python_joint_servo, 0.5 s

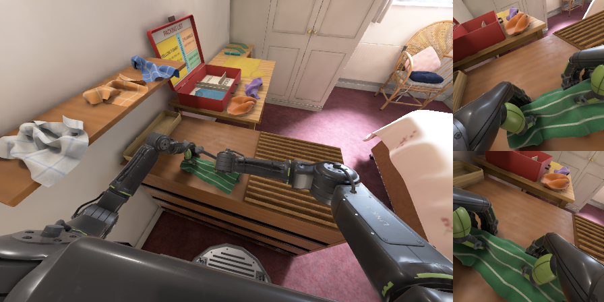R joints 65 1 -97 80 33 -66 107, 472 145 719, -7 32 -94, 99 -10 -11, 14, tips 15 34 123, 21 63 125, 4 64 125, -12 65 121, -28 62 109. L joints 16 35 -13 97 48 -70 15, 490 254 722, -14 -30 -94, -99 11 11, 13, tips 16 -34 123, 21 -61 125, 4 -62 125, -12 -67 121, -28 -63 110. Torso joints 350. Base. Head 12 50. Camera 98 18 1314, 63 13 -77, 21 -98 0
right.servo_j([1.143, 0.016, -1.697, 1.403, 0.568, -1.152, 1.867])
right.gripper.move(0.014)
right.move_thumb(0.015, 0.034, 0.123)
right.move_index(0.021, 0.063, 0.125)
right.move_middle(0.004, 0.064, 0.125)
right.move_ring(-0.012, 0.065, 0.121)
right.move_little(-0.028, 0.062, 0.109)
left.servo_j([0.283, 0.617, -0.233, 1.686, 0.846, -1.225, 0.266])
left.gripper.move(0.013)
left.move_thumb(0.016, -0.034, 0.123)
left.move_index(0.021, -0.061, 0.125)
left.move_middle(0.004, -0.062, 0.125)
left.move_ring(-0.012, -0.067, 0.121)
left.move_little(-0.028, -0.063, 0.110)
torso.move(0.350)
base.move(0.000, 0.000, 0.000)
head.move(0.208, 0.872)

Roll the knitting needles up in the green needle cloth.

right.servo_j([1.171, 0.008, -1.656, 1.324, 0.769, -1.120, 1.750])
right.gripper.move(0.011)
right.move_thumb(0.015, 0.035, 0.124)
right.move_index(0.021, 0.061, 0.125)
right.move_middle(0.004, 0.061, 0.125)
right.move_little(-0.028, 0.060, 0.109)
left.servo_j([0.397, 0.600, -0.286, 1.599, 0.869, -1.364, 0.292])
left.gripper.move(0.006)
left.move_thumb(0.016, -0.039, 0.122)
left.move_index(0.021, -0.059, 0.124)
left.move_ring(-0.012, -0.066, 0.121)
left.move_little(-0.027, -0.061, 0.110)
head.move(0.206, 0.872)
